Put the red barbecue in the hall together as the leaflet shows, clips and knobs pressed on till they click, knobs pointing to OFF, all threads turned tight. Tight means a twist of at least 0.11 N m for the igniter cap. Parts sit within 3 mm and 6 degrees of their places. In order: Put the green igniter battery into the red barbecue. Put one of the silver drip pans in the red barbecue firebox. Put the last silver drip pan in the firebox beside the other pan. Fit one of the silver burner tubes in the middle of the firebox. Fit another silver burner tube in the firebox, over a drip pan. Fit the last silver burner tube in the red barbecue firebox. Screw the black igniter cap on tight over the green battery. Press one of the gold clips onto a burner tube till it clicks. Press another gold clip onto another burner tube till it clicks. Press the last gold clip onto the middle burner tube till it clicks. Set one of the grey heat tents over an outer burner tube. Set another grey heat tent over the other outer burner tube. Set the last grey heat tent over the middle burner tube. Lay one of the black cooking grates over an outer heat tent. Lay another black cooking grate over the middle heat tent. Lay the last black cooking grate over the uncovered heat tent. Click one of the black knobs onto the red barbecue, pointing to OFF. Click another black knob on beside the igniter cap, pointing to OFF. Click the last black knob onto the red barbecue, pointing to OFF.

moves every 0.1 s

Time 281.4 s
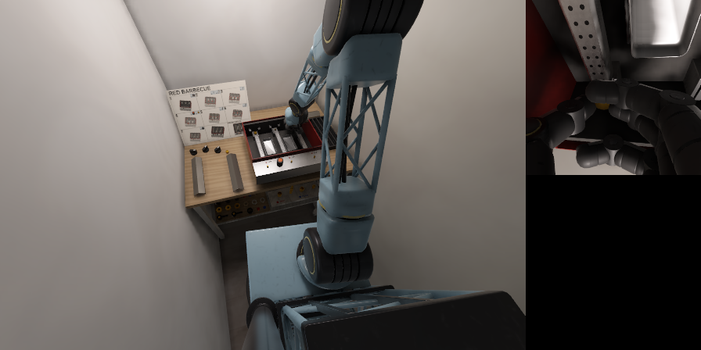C557 R542672451504586551401509494014t500467676i530484651m500504673r470476634e539522344

Rt500504500
Rm500498499
R500500500
Rt500506499
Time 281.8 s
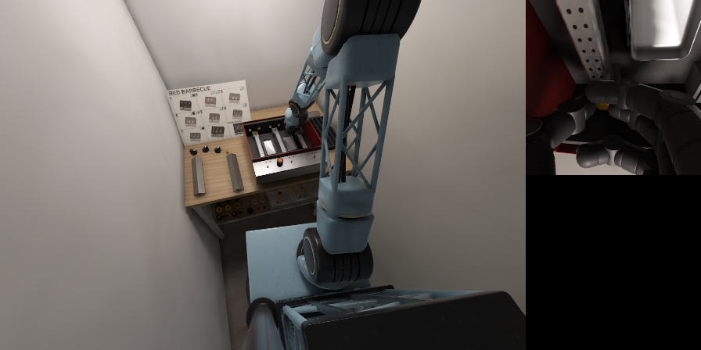C557 R542673451505586550401509495013t500468677i530484651m500504673r470476634e539522344

Rt500497499m500497499
Rt500497500
Rt500497500
R500500500t500496500
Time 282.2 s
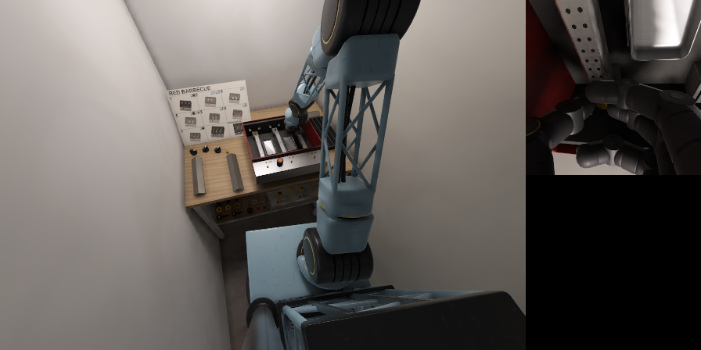C558 R542673451505586550401509494014t500466676i530484651m500503673r470476634e539522344

Rt500495500
hold
Rt500495500m500498499
Rt500495500
